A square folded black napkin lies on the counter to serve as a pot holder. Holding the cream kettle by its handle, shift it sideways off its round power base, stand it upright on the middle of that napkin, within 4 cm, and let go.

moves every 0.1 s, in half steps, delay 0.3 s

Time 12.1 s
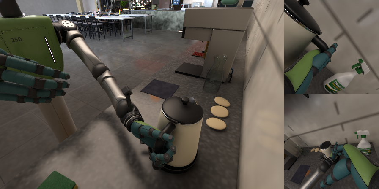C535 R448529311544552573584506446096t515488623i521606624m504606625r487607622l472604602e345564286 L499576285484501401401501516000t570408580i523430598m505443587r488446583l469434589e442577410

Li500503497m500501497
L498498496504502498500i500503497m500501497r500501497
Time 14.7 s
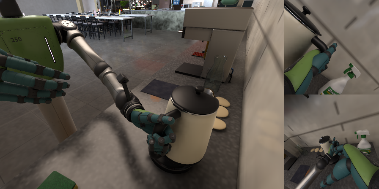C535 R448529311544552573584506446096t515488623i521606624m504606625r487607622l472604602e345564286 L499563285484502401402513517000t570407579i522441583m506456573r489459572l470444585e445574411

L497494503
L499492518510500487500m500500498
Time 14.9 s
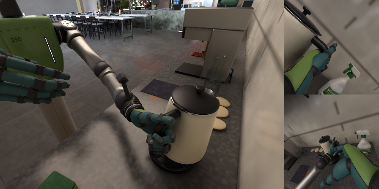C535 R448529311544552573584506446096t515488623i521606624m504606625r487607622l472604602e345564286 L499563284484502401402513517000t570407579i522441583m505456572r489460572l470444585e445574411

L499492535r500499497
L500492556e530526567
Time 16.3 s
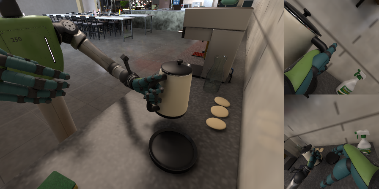C535 R448529311544552574584506446096t515488623i521606624m504606625r487607622l472604602e345564286 L500563335492503400402516509000t570407579i522441583m506458571r489463570l470445584e450593460

L507500604509490485500e482488597
L506502602509490485500e476488593
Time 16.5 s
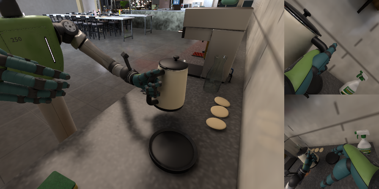C535 R448529311544552574584506446096t515488623i521606624m504606625r487607622l472604602e345564286 L500564346495503400402517505000t570407579i522441582m506458570r489463570l470445584e448595470

L508506601510488487500m500499498r500498497e470488589
L508508601510488487500e465488582
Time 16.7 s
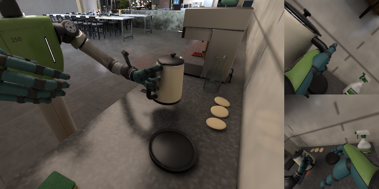C535 R448529311544552574584506446096t515488623i521606624m504606625r487607622l472604602e345564286 L501565357499503400402518502000t570407579i522441582m505458570r489463570l470445584e445596480

L508512596512488486500e460490575
L507518590512488486500e459492567
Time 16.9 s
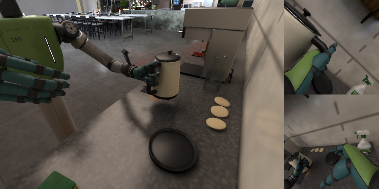C535 R448529311544552573584506446096t515488623i521606624m504606625r487607622l472604602e345564286 L502566369503503400402520498000t570407579i522441582m505458570r488463570l470445584e441597488

L506522576512490488500e460492556
L503528559e467492544
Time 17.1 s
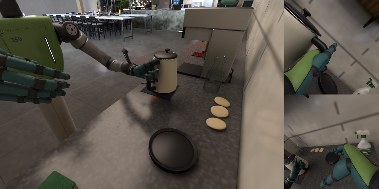C535 R448529311544552573584506446096t515488623i521606624m504606625r487607622l472604602e345564286 L503568382509502400403521492000t570407579i522441582m505458570r489463570l470445584e432598499

L502528540511498491500e477492533
L502528525e487492521
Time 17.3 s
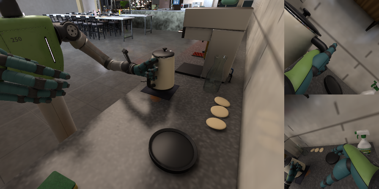C535 R448529311544552573584506446096t515488623i521606624m504606625r487607622l472604602e345564286 L504570389512502401403522489000t570407579i522441583m505458570r489463570l470445584e429599502

L501524513e494494516
L498518505e501492513
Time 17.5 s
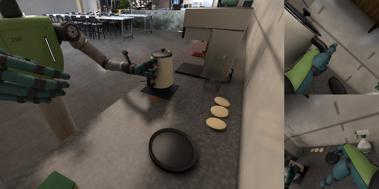C535 R448529311544552573584506446096t515488623i521606624m504606625r487607622l472604602e345564286 L504574396515502401404523486000t570407579i522441583m505458570r489463569l470445584e423600505

L499512503e505490513
L500508500515500494500e507488512
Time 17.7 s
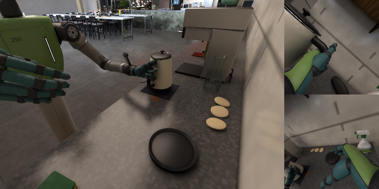C535 R448529311544552573584506446096t515488623i521606624m504606625r487607622l472604602e345564286 L505577399515502401404523485000t570407579i522441583m505458570r489463570l470445584e420601506

L500504500e510486513
L498504501e511484515
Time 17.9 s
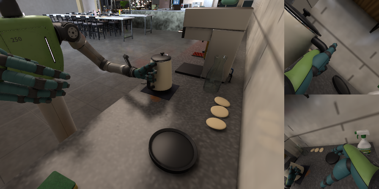C535 R448529311544552573584506446096t515488623i521606624m504606625r487607622l472604602e345564286 L504580400515501401404523486000t570407579i522441583m505458570r489463569l470445584e418603505

L500502500513500495500e511484515
Le512486514
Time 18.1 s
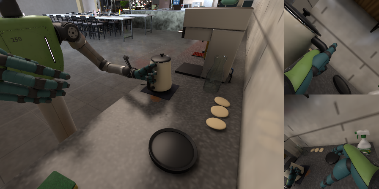C535 R448529311544552573584506446096t515488623i521606624m504606625r487607622l472604602e345564286 L505581400515501401404524486000t570407579i522441583m505458570r489463570l470445584e418603504

L501500502e510486513
Le508488514
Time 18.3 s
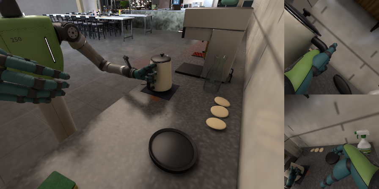C535 R448529311544552573584506446096t515488623i521606624m504606625r487607622l472604602e345564286 L504581399515502401404524486000t570407579i522441583m505458570r489463570l470445584e418603505

Le509488511
Le510488513
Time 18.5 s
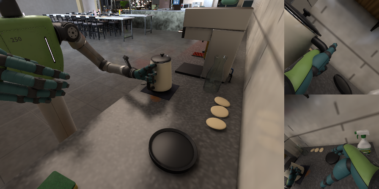C535 R448529311544552573584506446096t515488623i521606624m504606625r487607622l472604602e345564286 L504582399515503401404524486000t570408579i522441583m505458570r489463569l470445584e418603505

Le510488513
Le510488513
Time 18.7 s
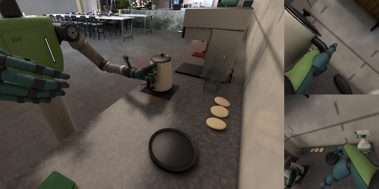C535 R448529311544552573584506446096t515488623i521606624m504606625r487607622l472604602e345564286 L504582399515503401404524486000t570407579i522441582m505458570r489463570l470445584e418603505

hold
hold
